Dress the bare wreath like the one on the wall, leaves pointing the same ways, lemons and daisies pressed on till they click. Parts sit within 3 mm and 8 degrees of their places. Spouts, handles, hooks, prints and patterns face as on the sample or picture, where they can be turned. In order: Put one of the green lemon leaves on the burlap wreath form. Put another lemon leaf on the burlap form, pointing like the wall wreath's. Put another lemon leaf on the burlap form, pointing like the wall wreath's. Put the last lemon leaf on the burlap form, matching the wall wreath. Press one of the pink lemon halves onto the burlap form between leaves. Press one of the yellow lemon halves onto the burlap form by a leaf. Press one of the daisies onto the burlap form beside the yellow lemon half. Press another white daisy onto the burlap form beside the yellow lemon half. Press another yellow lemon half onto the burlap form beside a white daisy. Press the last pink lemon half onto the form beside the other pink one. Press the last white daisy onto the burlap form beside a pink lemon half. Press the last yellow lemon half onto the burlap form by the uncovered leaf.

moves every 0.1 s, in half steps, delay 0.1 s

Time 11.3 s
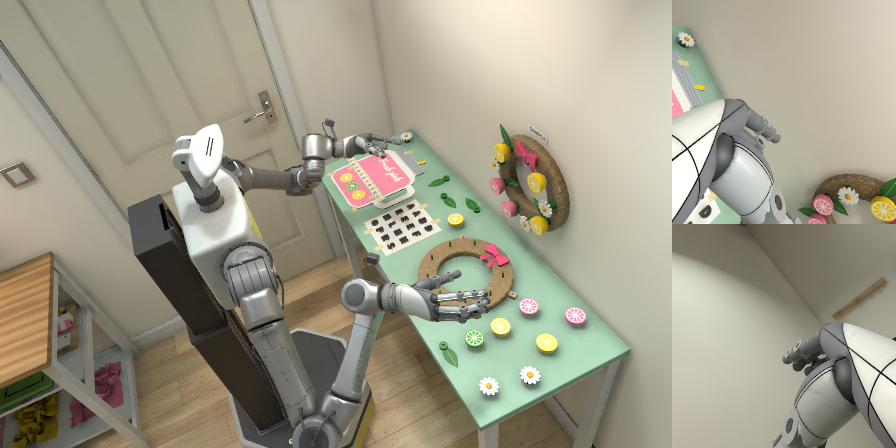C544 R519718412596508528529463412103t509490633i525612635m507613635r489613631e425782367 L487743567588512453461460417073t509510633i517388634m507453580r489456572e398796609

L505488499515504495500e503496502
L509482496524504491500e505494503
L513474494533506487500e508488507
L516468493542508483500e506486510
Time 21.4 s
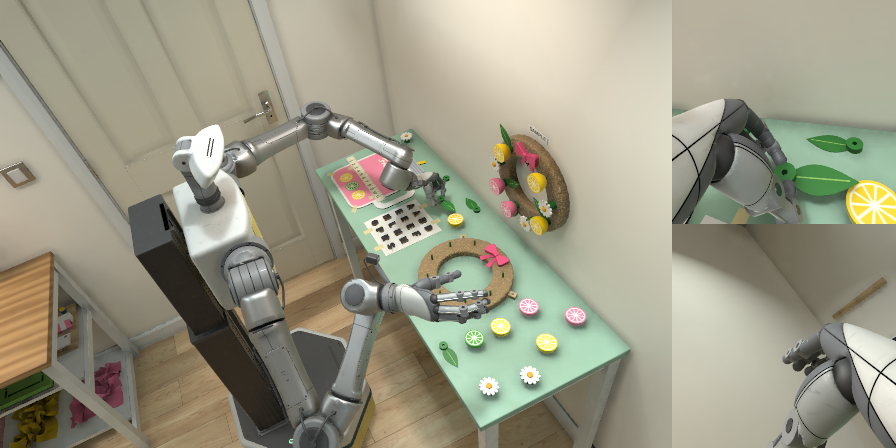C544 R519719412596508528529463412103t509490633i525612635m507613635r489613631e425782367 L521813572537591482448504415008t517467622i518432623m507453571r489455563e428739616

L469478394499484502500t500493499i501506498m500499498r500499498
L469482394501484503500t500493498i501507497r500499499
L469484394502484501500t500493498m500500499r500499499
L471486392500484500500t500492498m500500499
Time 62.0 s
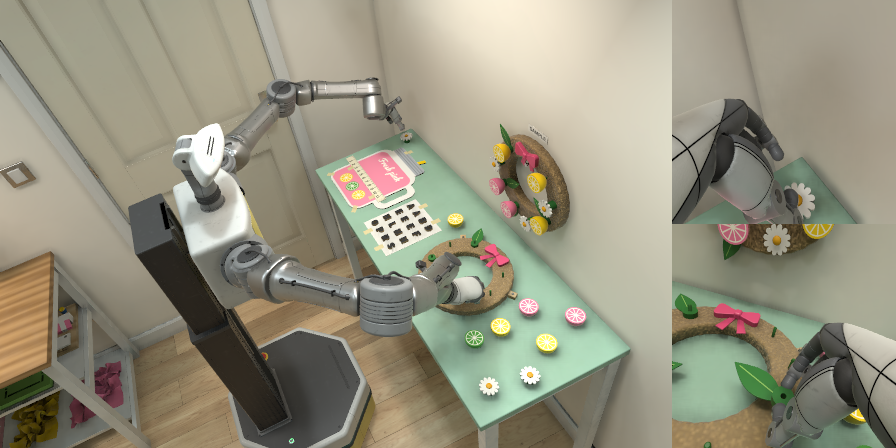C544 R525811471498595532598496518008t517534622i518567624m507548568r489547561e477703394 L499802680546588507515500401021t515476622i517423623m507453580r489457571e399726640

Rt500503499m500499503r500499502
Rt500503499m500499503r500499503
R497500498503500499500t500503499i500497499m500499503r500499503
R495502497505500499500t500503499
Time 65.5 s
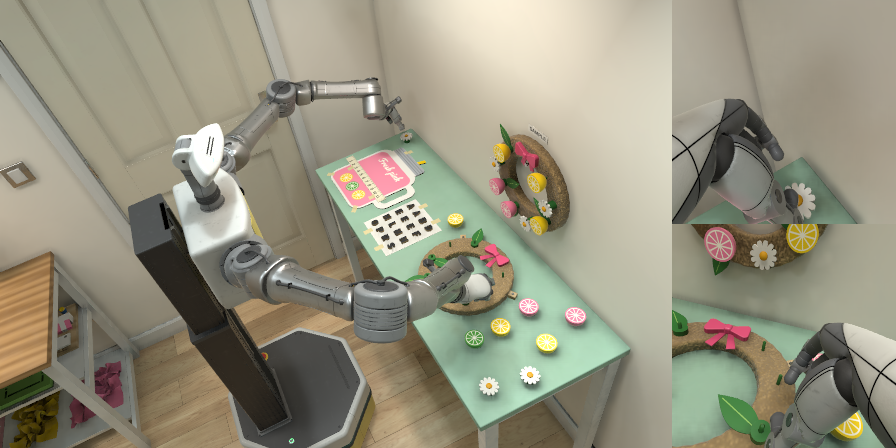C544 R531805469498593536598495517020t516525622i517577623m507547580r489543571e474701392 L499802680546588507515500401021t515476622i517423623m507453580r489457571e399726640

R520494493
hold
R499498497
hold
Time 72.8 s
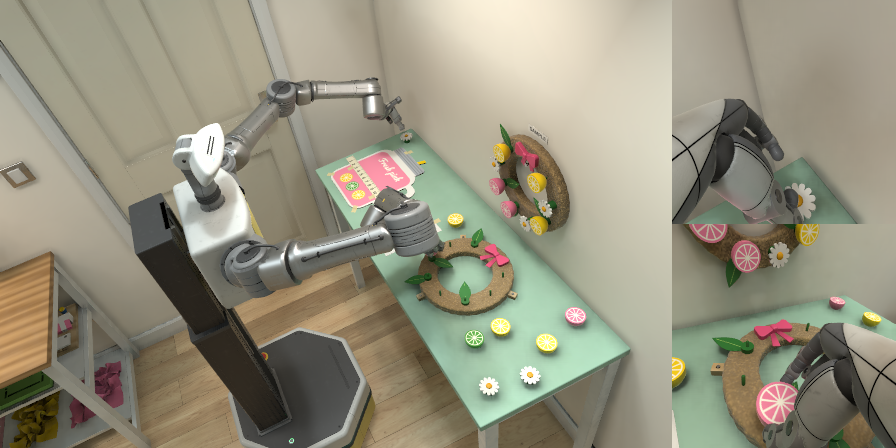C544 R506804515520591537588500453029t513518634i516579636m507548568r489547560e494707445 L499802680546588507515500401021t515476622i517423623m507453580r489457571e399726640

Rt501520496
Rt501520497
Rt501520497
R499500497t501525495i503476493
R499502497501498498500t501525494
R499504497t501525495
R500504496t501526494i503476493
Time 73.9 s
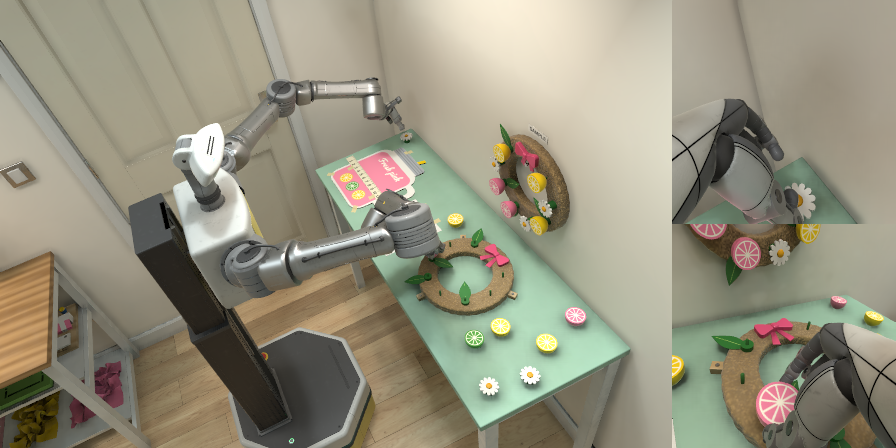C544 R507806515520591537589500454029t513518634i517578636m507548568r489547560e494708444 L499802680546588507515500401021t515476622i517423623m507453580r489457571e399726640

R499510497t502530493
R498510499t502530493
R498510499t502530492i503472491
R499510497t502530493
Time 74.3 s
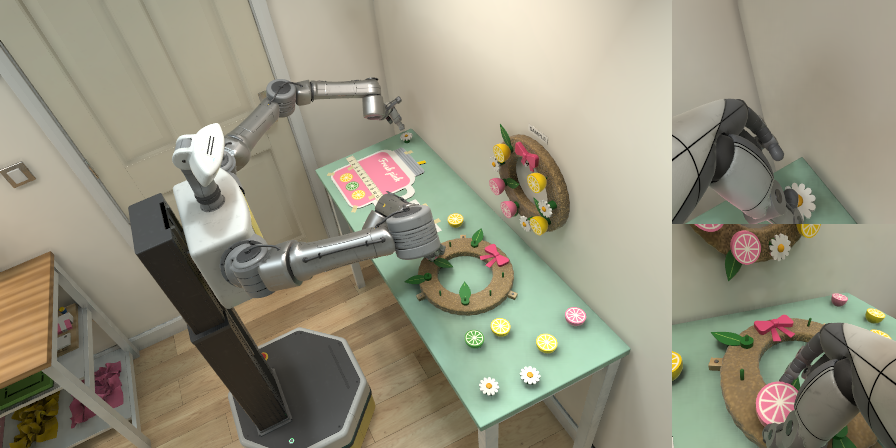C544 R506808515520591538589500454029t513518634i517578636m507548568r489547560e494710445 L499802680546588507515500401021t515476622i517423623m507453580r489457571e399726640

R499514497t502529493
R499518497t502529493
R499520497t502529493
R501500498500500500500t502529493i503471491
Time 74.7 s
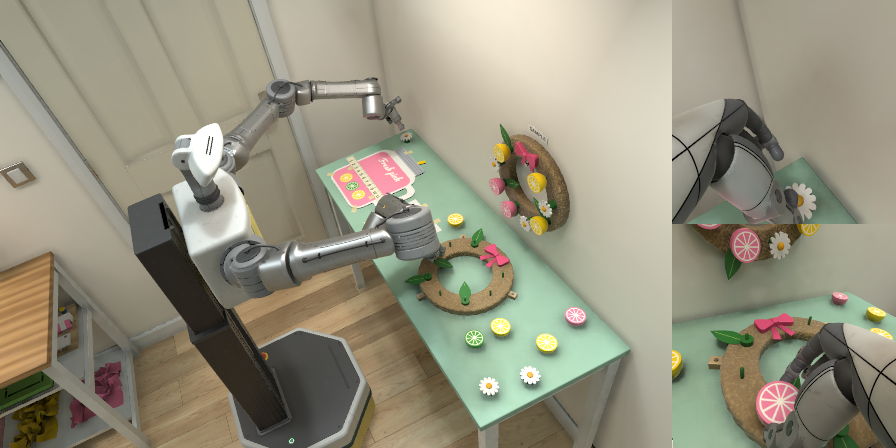C544 R506809515520590538589500454028t513518634i517578635m507548568r489547560e495711445 L499802680547588507515500401021t515476622i517423623m507453580r489457571e399726640

Rt502529493
Rt502529493
Rt502529493
Rt502529493
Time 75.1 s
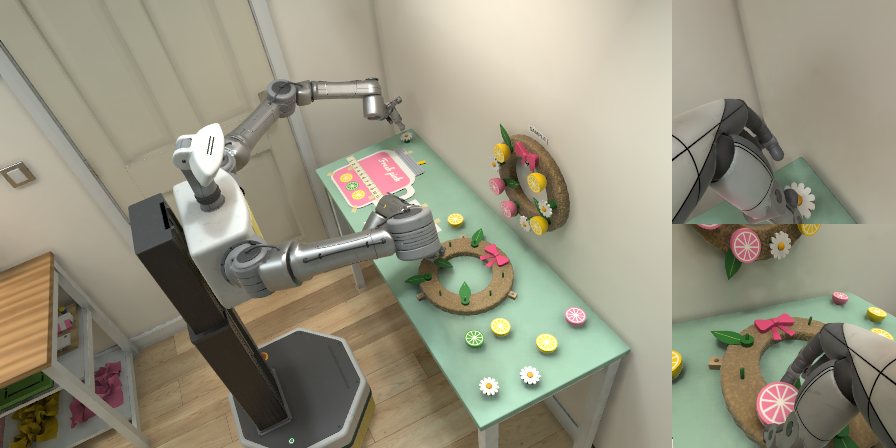C544 R507809515520590538589500454029t513518634i516578635m507548568r489547560e494711445 L499803680546588507515500401021t515476622i517423623m507453580r489457571e399726640

Rt502529493
Rt502525495i504475493
Rt501511499i502490498
R498504499t500499500i500501500
hold
R499502497t500499500
R499498497i499500500
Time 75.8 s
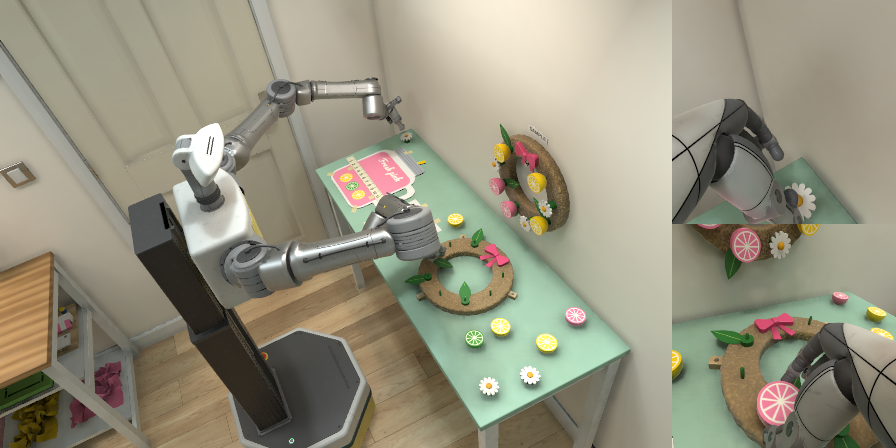C544 R507809515520590538589500454031t513516634i516580635m507548568r489547560e495711445 L499802680546588507515500401021t515476622i517423623m507453580r489457571e399726640

Rt500498500i500502500
Rt499495500i500507500m500499502r500499502
Rt499493500i501510500m500499506r500499505
Rt500496500i501507500m500498508r500499506
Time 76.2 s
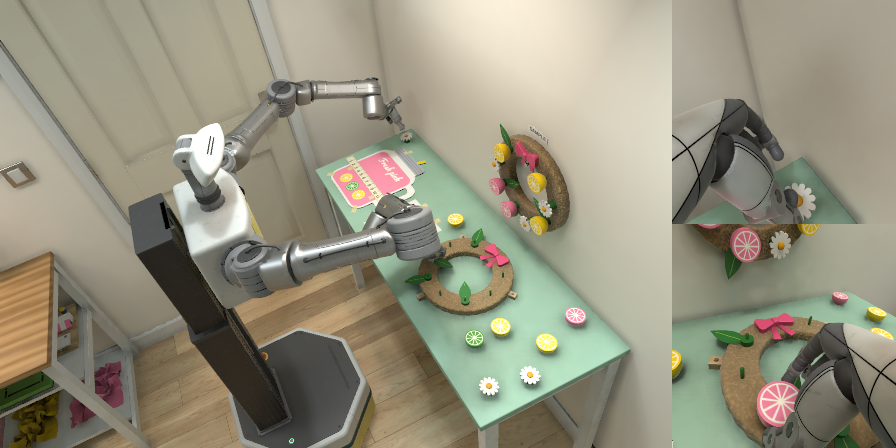C544 R507809515520590538589500454035t513514634i515583635m507548568r489546561e495711445 L499802680546588507515500401021t515476622i517423623m507453580r489457571e399726640

Rt500500501m500499508r500499506
R499496497t500502500m500500506r500499505
R500482496500502500500r500499504
R501464491499506502500r500499503
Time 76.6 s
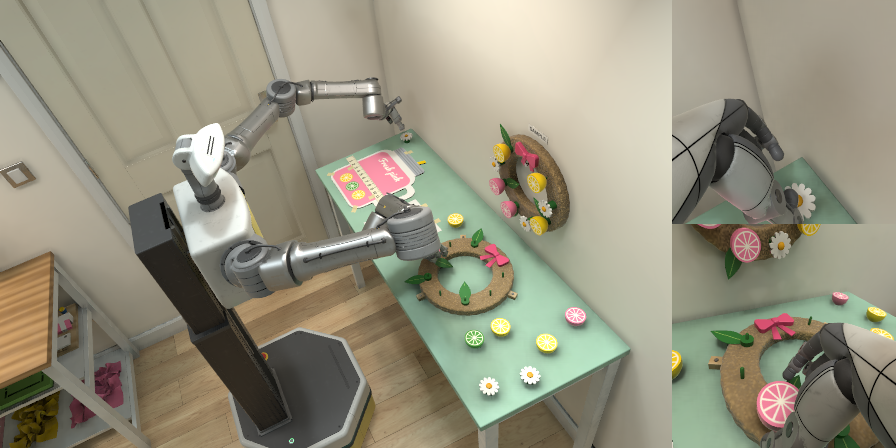C544 R507809515520590538589500454041t512511634i516590635m507546578r489544568e494711445 L499802680546588507515500401021t515476622i517423623m507453580r489457571e399726640

R509454473499512502500
R523452449500516500500
R536466426500520500500
R545482411500520500500
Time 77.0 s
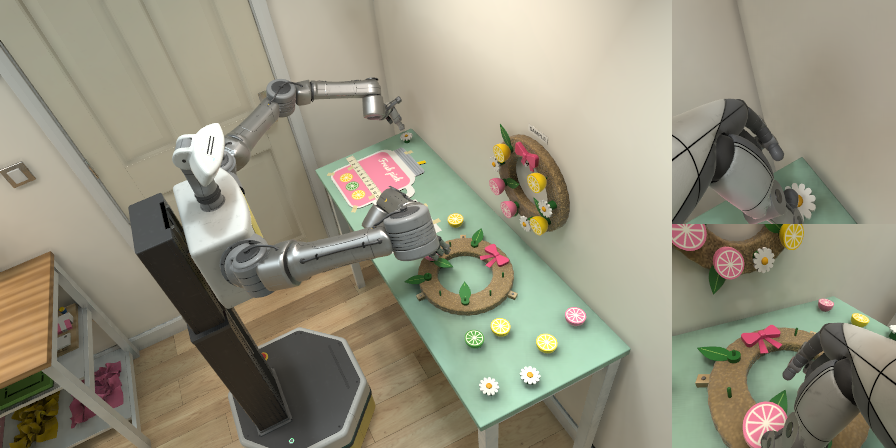C544 R509800509523591536585500447040t512512634i516590635m507547580r489543571e493705439 L499803681546588507515500401021t515476622i517423623m507453580r489457571e399726640

R550496404498520499500e486490429
R549504401498520499500e485494435
R548510403499520502500m500500501
R548514403499520502500
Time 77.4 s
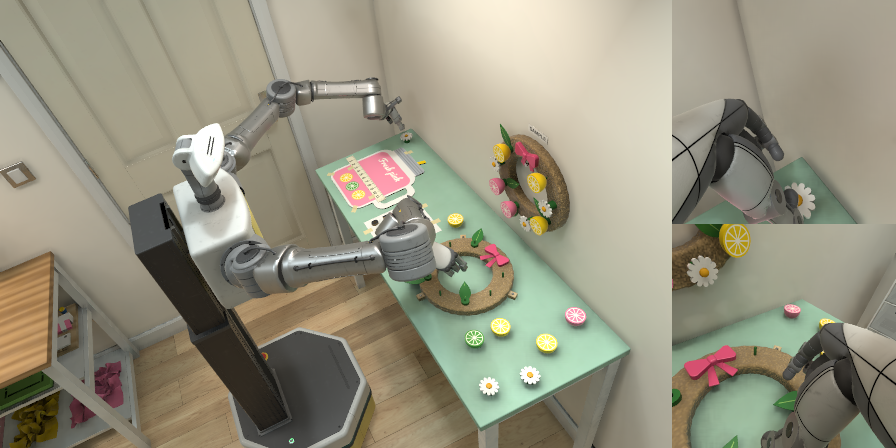C544 R520799489528591532576500435040t512512634i516590635m507547580r489543571e490702423 L499802680546588507515500401021t515476622i517423623m507453580r489457571e399726640

R548516406498522499500
R548518406498522499500
R547522407500520500500
R545524408500520500500e486512464
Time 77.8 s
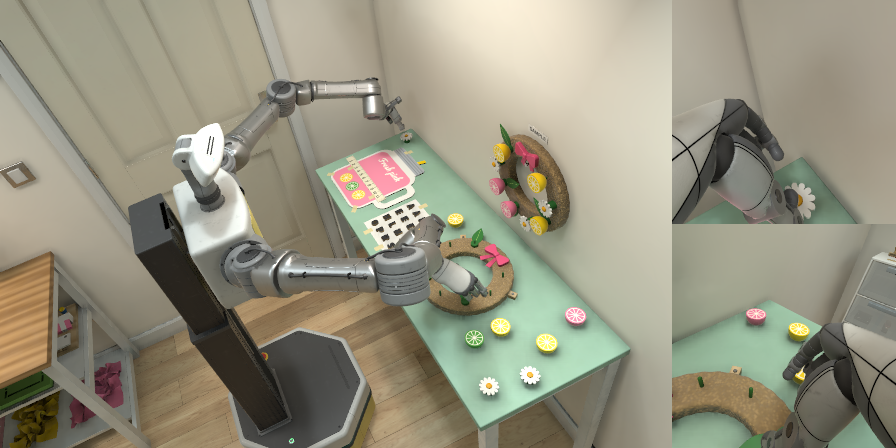C544 R531803469531591526565500424040t512512634i516590635m507547580r489543571e485704409 L499802680546588507515500401021t515476622i517423623m507453580r489457571e399726640

R541524415500520500500e491512476
R535522428498520499500
R525520450498516499500
R514518469500512500500
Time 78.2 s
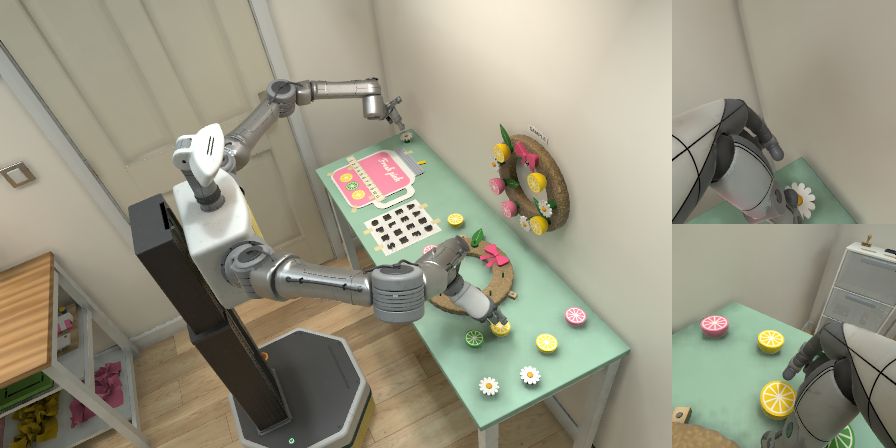C544 R540808450535591521553500415040t512512634i516590635m506547581r489543571e483707402 L499802680546588507515500401021t515476622i517423623m507453580r489457571e399726640

R506510485500508500500
R500502496
hold
hold
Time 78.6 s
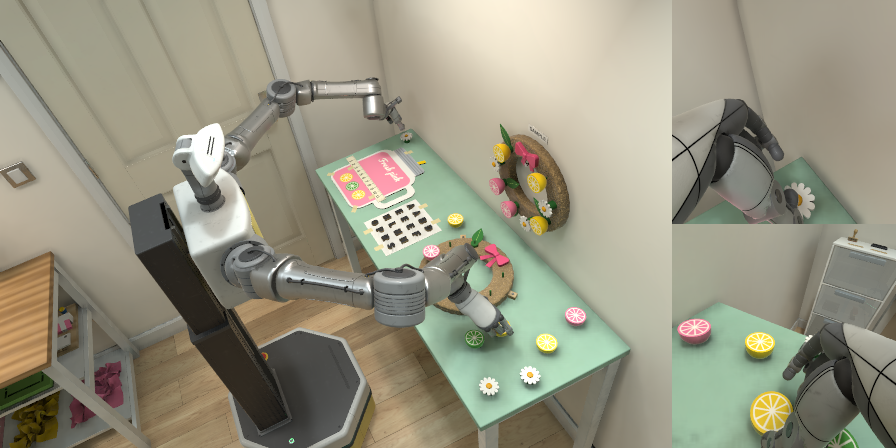C544 R542811446536591519547500412040t512512634i516590635m506547581r489543571e483709402 L499802680546588507515500401021t515476622i517423623m507453580r489457571e399726640

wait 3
R497498501
hold
hold
R500508500
R502516501
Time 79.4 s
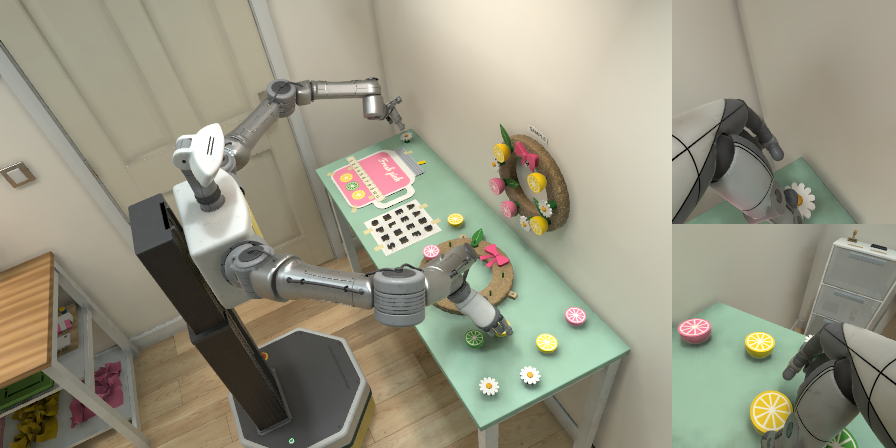C544 R542811446536591519547500412040t512512634i516590635m506547581r489544571e483709402 L499802680546588507515500401021t515476622i517423623m507453580r489457571e399726640

R503522502
R505524503i500498500
R503520502499500502500t501503500i500494500
R502512501t501507500i500491500
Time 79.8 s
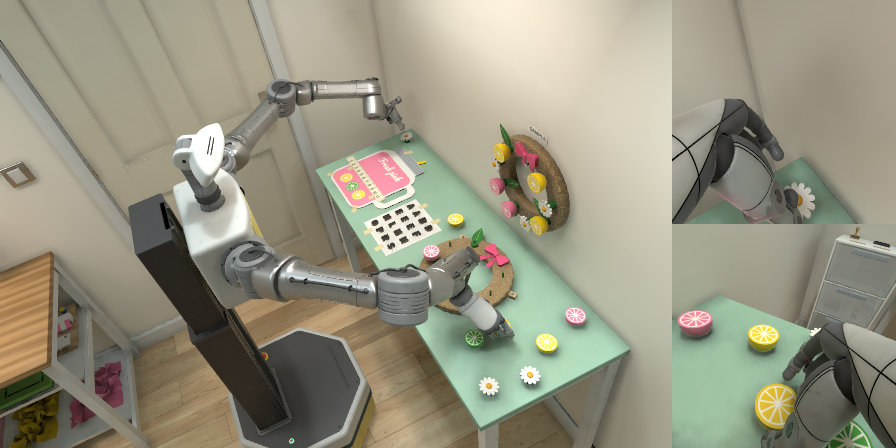C544 R543816447535592519548500412040t512512634i516589635m506547581r489544571e485712404 L499802680546588507515500401021t515476622i517423623m507453580r489457571e399726640

Rt502509500i500490500
Rt501508500i500490500
Rt499497500i500499500
R498498499t500504500i501493499m500500498r500500499
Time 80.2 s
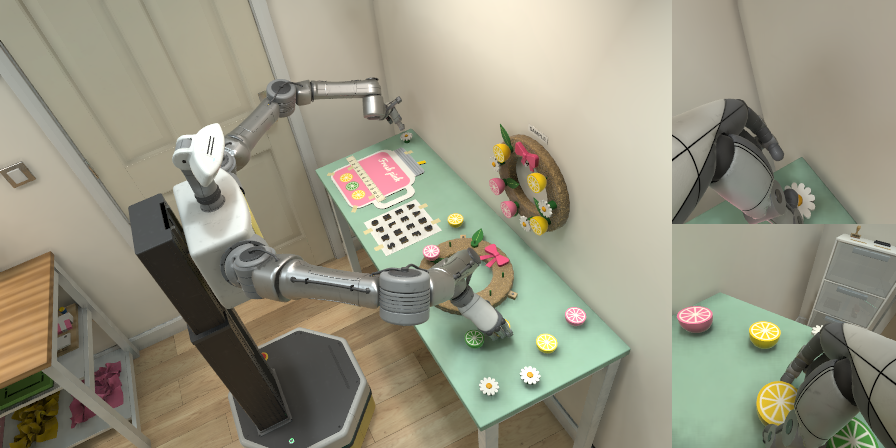C544 R544818447535592519548500412030t513517634i516581636m507547580r489544571e485713405 L499802680546588507515500401021t515476622i517423623m507453580r489457571e399726640

Rt500512498i501487497m500500496r500500497
Rt501518497i502484496
R497496501t501518497m500500497r500500497
R494482503t501520496i502482496m500500497r500500497
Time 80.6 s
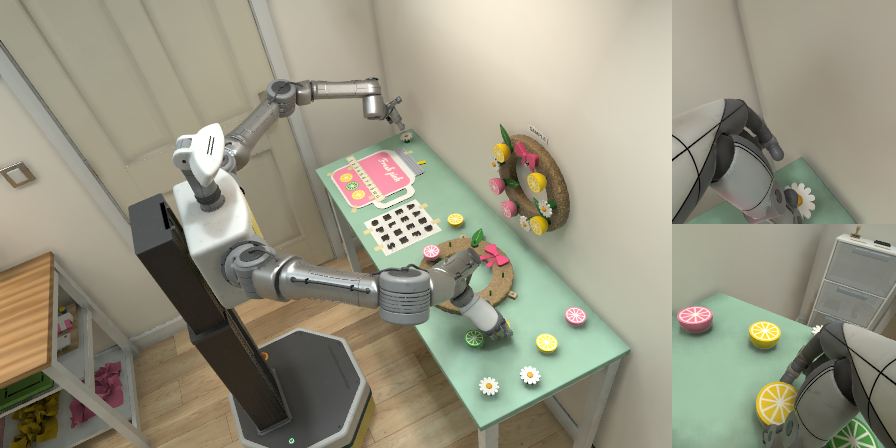C544 R544818447535592519547500412029t513517634i517578635m507547577r489544568e485713405 L499802680546588507515500401021t515476622i517423623m507453580r489457571e399726640

R489466510t501520496m500500497r500500497
R473454530t501519497m500500497r500500497
R456450548t501519497i502481496m500500497r500501497e504472521
R445454563500498500500t501519497m500500497r500501497e510476534
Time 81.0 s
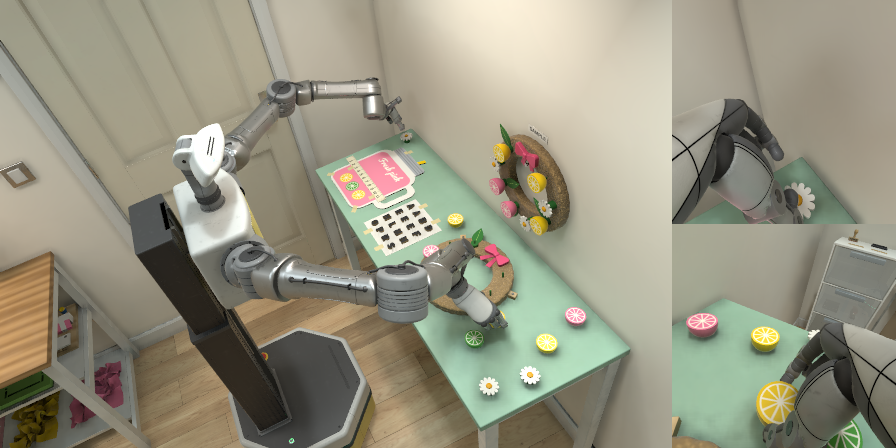C544 R540810452535592519548500412028t513518634i516579635m507547573r489544564e485710405 L499802680546588507515500401021t515476622i517423623m507453580r489457571e399726640

R440462571t501519497m500500497r500501497e515486541
R442474568t501519497m500501497r500501498e518492548
R450486557t501519497
R465496540500498500500t501519497m500501498r500502499
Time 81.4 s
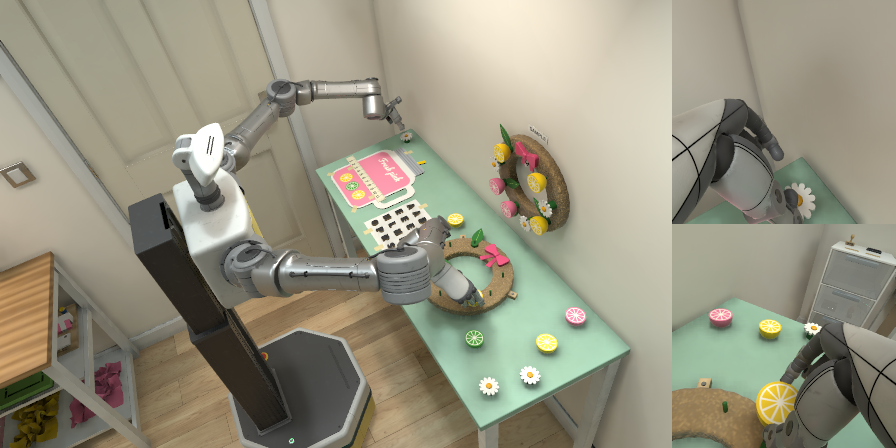C544 R528803466535592519548500412029t513518634i517579635m507547569r489545561e487705412 L499802680546588507515500401021t515476622i517423623m507453580r489457571e399726640

R477506524t501520497m500501499
Rt501520497
Rt501520496
R498498499t501519496
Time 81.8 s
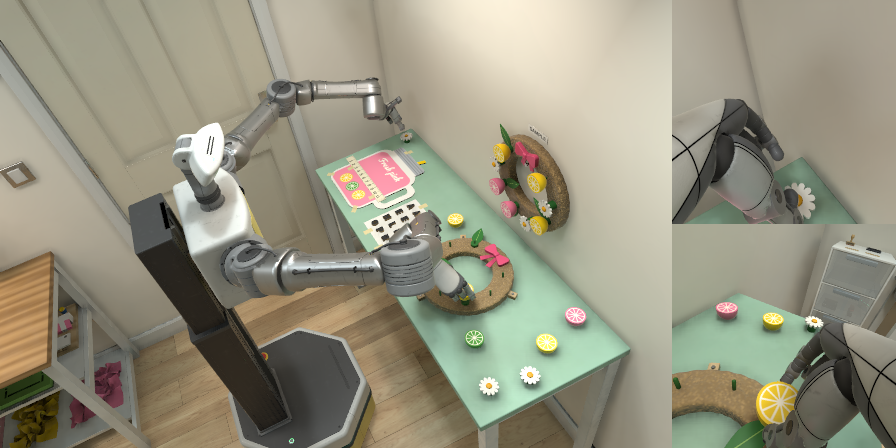C544 R524804471535592519549500413029t513518634i517579635m507548568r489547560e489706417 L499802680546588507515500401021t515476622i517423623m507453580r489457571e399726640

Rt501519496
Rt501522496i502478495
R499500497502500501500t502526494i503475493
R500504496503498502500t502528494i503474493
R500504496t502526494
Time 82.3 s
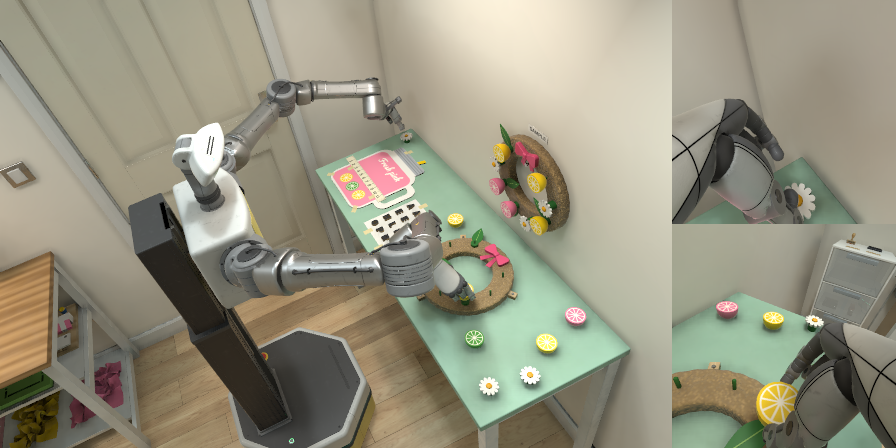C544 R524804471534592520549501413029t513518634i516578635m507549568r489547560e489706417 L499802680546588507515500401021t515476622i517423623m507453580r489457571e399726640

R500504496t501525495i503476494
R499508497t501523495i503477494
R498510499t501522496i503479495
R498510499t502528494i504474493
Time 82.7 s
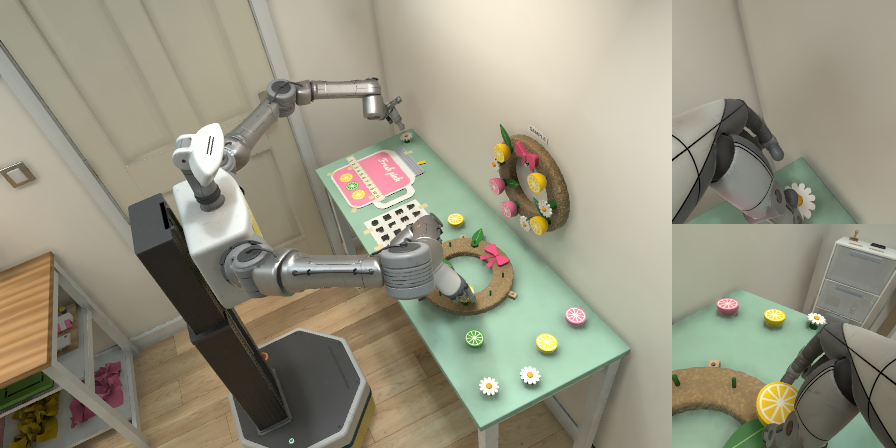C544 R524806470534592521550501413029t513518634i516578635m507549568r489547560e489707416 L499802680546588507515500401021t515476622i517423623m507453580r489457571e399726640

R498510499t502529493i504472492
R498510499t502529493
R498510499t502529493
R497510498t502529493
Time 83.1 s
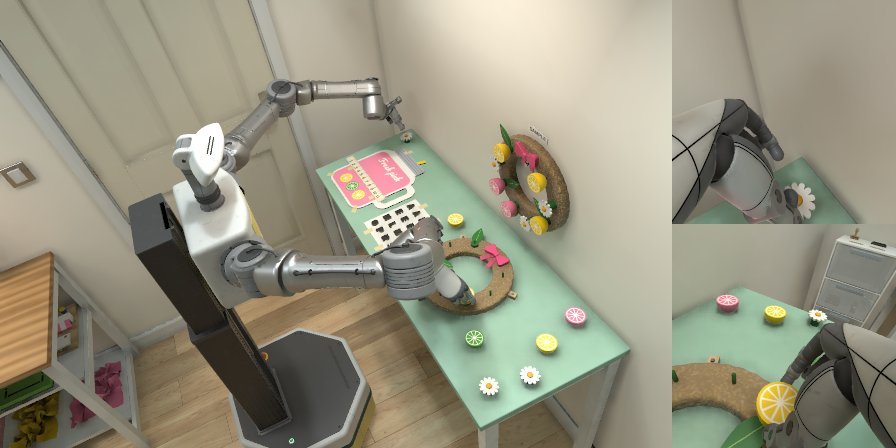C544 R524808470534592521550501413029t513518634i515578635m507549568r489547560e489708417 L499802680546588507515500401021t515476622i517423623m507453580r489457571e399726640

R497512498t502529493
R498516499t502529493
R498520499t501528494
R498522499t501528494
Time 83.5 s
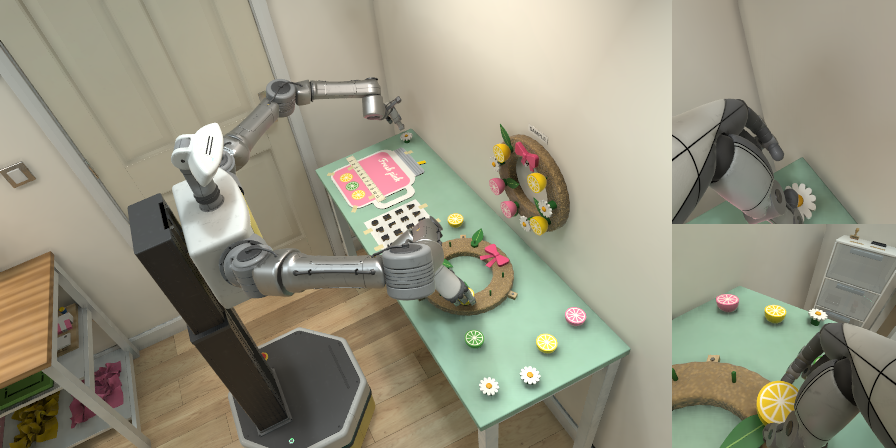C544 R524809470534592521550501413028t513519634i516579635m507549568r489547560e490709417 L499802680547588507515500401021t515476622i517423623m507453580r489457571e399726640

R501500498t502528494i504471492
Rt502528494
Rt502529493
Rt502529493
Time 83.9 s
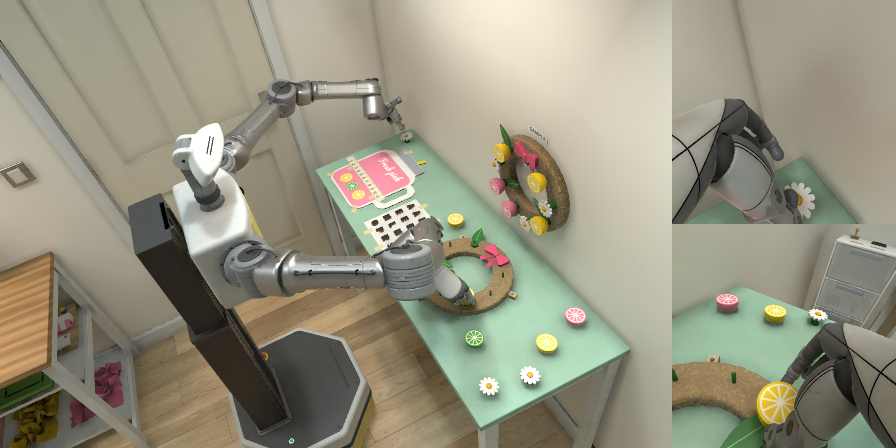C544 R524809470534592521550501413029t513518634i515578635m507549568r489547560e490709417 L499803680546588507515500401021t515476622i517423623m507453580r489457571e399726640

R498502499t502529493
Rt502529493
Rt501518497i503483496
R497504501t500503500i500497500
R497506501t500499500i500501500
R498504499
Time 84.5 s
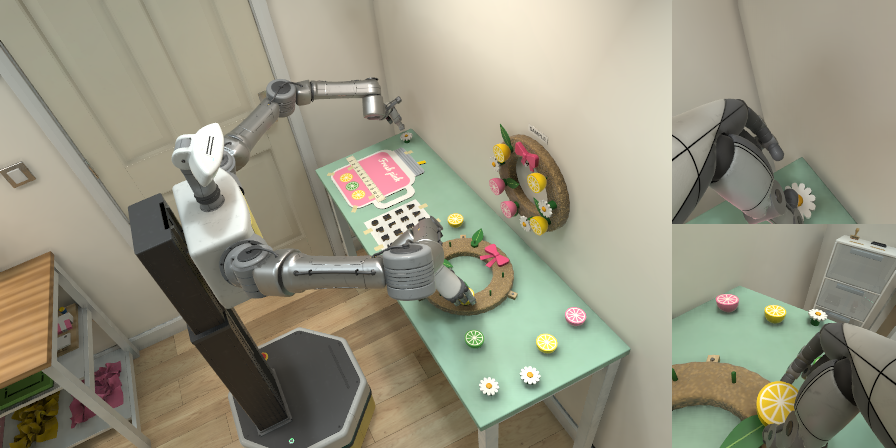C544 R524809470534592521550501413030t513517634i515580635m507549568r489547560e490709417 L499802680546588507515500401021t515476622i517423623m507453580r489457571e399726640

R498500499t500499500
Rt500499500i500500499
R497496498t500496500i500503500
Rt499494500i500509500m500499505r500498504
R498496499i500510501m500498508r500499505
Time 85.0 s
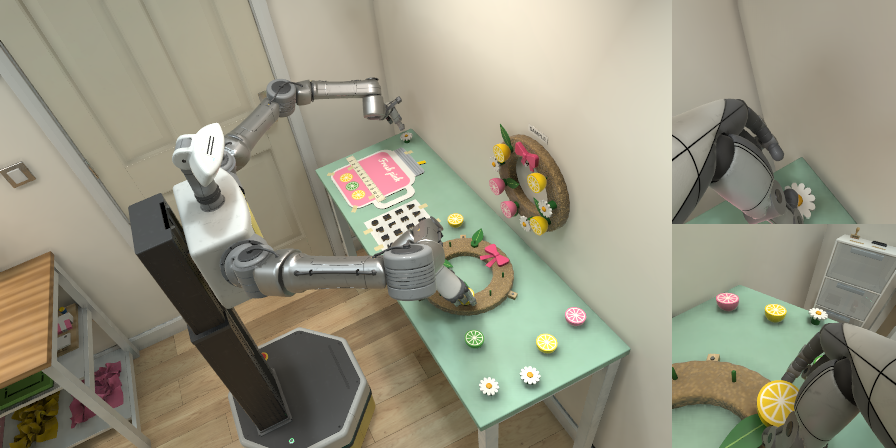C544 R524809470534592521550501413034t513515634i515582635m507549568r489547560e490709417 L499802680546588507515500401021t515476622i517423623m507453580r489457571e399726640

Rt500499500i501506500m500498508r500499506
Rm500500506r500499506
R499494497t501504500i501498500m500501505r500498506
R498478492500504500500t501509500i501492500m500501502r500499502
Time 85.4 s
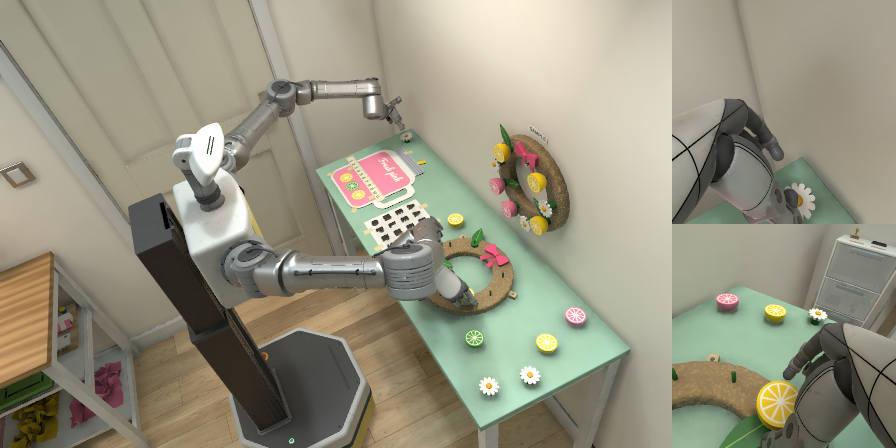C544 R524809470534592521550501413041t512511634i516590635m507546577r489545567e490709417 L499802680546588507515500401021t515476622i517423623m507453580r489457571e399726640

R497464477500508500500t500501500i500499500m500500502r500499502
R500464449500510500500t500498500
R502474422500512500500
R501486403499514502500
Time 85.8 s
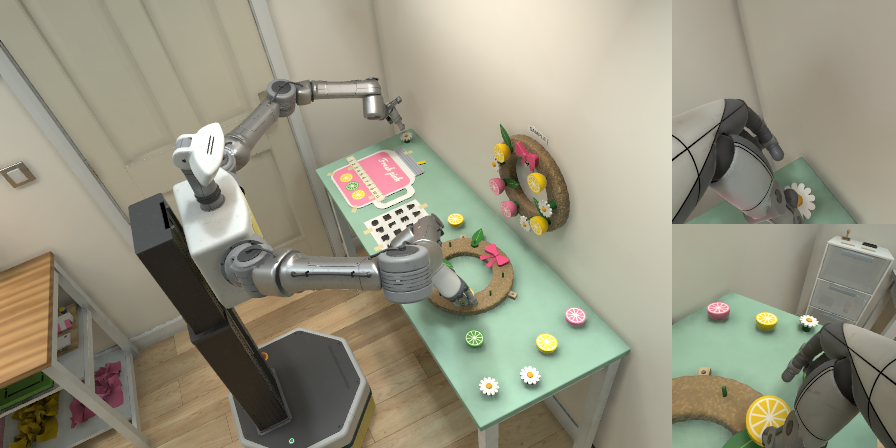C544 R524803465535592519546501411036t513514634i517588635m507547580r489543571e487705412 L499802680546588507515500401021t515476622i517423623m507453580r489457571e399726640

R502496394499516502500
R502506394500516500500e464496439
R501510396498514499500
R501510396498514499500
